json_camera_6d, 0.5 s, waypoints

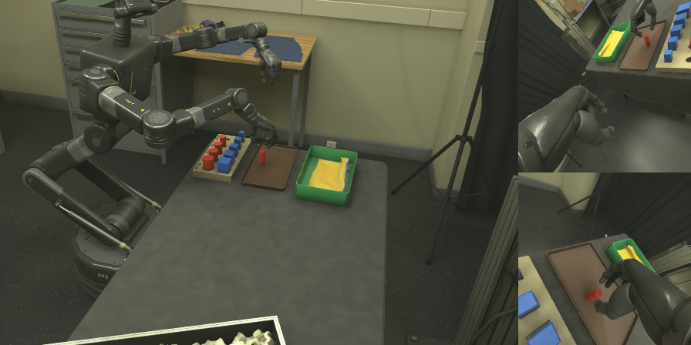R 11 -104 1825, -4 86 51, 97 -9 24, 32, tips 14 23 124, 24 71 125, 6 70 125, -10 40 66, -21 39 60. L 38 -392 2129, -4 86 51, -64 -41 65, 16, tips 15 -25 124, 16 -68 126, 6 -44 74, -10 -40 66, -21 -39 60. Base. Camera 932, 4 -86 -51
{"right": {"position": [0.011, -0.104, 1.825], "rotation": [-0.252, -0.501, 0.828, 0.967, -0.093, 0.239], "gripper": 0.032, "thumb": [0.014, 0.023, 0.124], "index": [0.024, 0.071, 0.125], "middle": [0.006, 0.070, 0.125], "ring": [-0.010, 0.040, 0.066], "little": [-0.021, 0.039, 0.060]}, "left": {"position": [0.038, -0.392, 2.129], "rotation": [-0.767, 0.300, -0.567, -0.640, -0.411, 0.649], "gripper": 0.016, "thumb": [0.015, -0.025, 0.124], "index": [0.016, -0.068, 0.126], "middle": [0.006, -0.044, 0.074], "ring": [-0.010, -0.040, 0.066], "little": [-0.021, -0.039, 0.060]}, "base": [0.000, 0.000, 0.000]}

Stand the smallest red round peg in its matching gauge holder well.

{"right": {"position": [0.015, -0.071, 1.841], "rotation": [-0.251, -0.500, 0.829, 0.967, -0.096, 0.235], "gripper": 0.033, "thumb": [0.015, 0.023, 0.124], "index": [0.023, 0.071, 0.125], "middle": [0.006, 0.070, 0.125], "ring": [-0.010, 0.040, 0.066], "little": [-0.021, 0.039, 0.060]}, "left": {"position": [0.038, -0.392, 2.129], "rotation": [-0.767, 0.300, -0.567, -0.640, -0.411, 0.649], "gripper": 0.016, "thumb": [0.015, -0.025, 0.124], "index": [0.015, -0.069, 0.125], "middle": [0.006, -0.044, 0.074], "ring": [-0.010, -0.040, 0.066], "little": [-0.022, -0.039, 0.059]}, "base": [0.000, 0.000, 0.000]}
